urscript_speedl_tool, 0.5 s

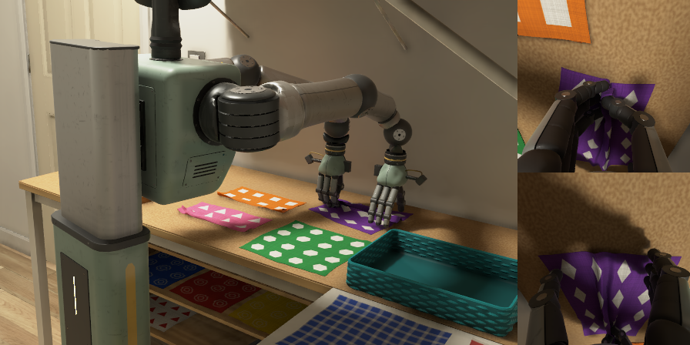R 388 567 1565, 0 100 -1, -61 -1 -79, 126, tips 0 -73 145, 23 71 147, 0 71 147, -23 71 147. L 235 572 1673, 0 100 0, 61 0 79, 0, tips 0 7 144, 23 -2 144, 0 -11 148, -23 -2 144. Base. Camera 1373, 1 28 96, 100 -3 0

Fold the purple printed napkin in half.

speedl(in_tool([-0.003, 0.004, -0.003, 0.00, 0.00, 0.00]), a=5) # right
rq_move(69) # right
set_thumb([0.000, 0.027, 0.000]) # right
set_index([0.000, -0.034, 0.000]) # right
set_middle([0.000, -0.035, 0.000]) # right
set_ring([0.000, -0.035, 0.001]) # right
speedl(in_tool([0.000, 0.000, 0.000, 0.00, 0.00, 0.00]), a=5) # left
rq_move(255) # left
set_thumb([0.000, 0.000, 0.000]) # left
set_index([0.000, 0.000, 0.000]) # left
set_middle([0.000, 0.000, 0.000]) # left
set_ring([0.000, 0.000, 0.000]) # left
set_base([0.000, 0.000, 0.000])
